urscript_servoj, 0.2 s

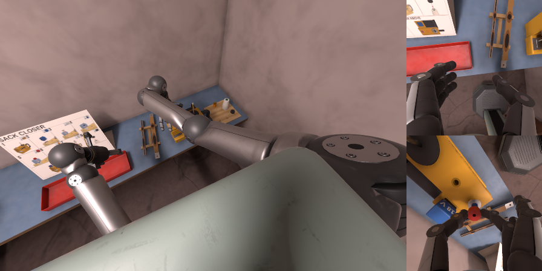R joints 53 -18 -21 37 78 -96 159, 653 -57 219, 1 -2 -100, -87 50 -1, 20, tips 0 -20 145, 23 80 145, 0 18 146, -23 77 145. L joints 3 -7 11 121 -2 -100 75, 524 264 253, 40 -4 -92, -9 -100 1, 68, tips 0 44 145, 23 -42 147, 0 -42 147, -23 -42 147. Torso joints 930. Base. Camera 117 -27 842, 48 -22 -85, -41 -91 0
servoj([0.9165, -0.3134, -0.3706, 0.6445, 1.3665, -1.6674, 2.7673]) # right
rq_move(215) # right
set_thumb([0.000, -0.020, 0.145]) # right
set_index([0.023, 0.080, 0.145]) # right
set_middle([0.000, 0.018, 0.146]) # right
set_ring([-0.023, 0.077, 0.145]) # right
servoj([0.0437, -0.1257, 0.1841, 2.1172, -0.0405, -1.7374, 1.3107]) # left
rq_move(117) # left
set_thumb([0.000, 0.044, 0.145]) # left
set_index([0.023, -0.042, 0.147]) # left
set_middle([0.000, -0.042, 0.147]) # left
set_ring([-0.023, -0.042, 0.147]) # left
set_torso([0.930])
set_base([0.000, 0.000, 0.0000])

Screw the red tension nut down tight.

servoj([0.9148, -0.3083, -0.3868, 0.6540, 1.3482, -1.6831, 2.7118]) # right
set_thumb([0.000, -0.021, 0.145]) # right
set_index([0.023, 0.079, 0.145]) # right
set_middle([0.000, 0.018, 0.147]) # right
rq_move(116) # left
set_thumb([0.000, 0.045, 0.145]) # left
set_base([0.000, 0.000, -0.0001])
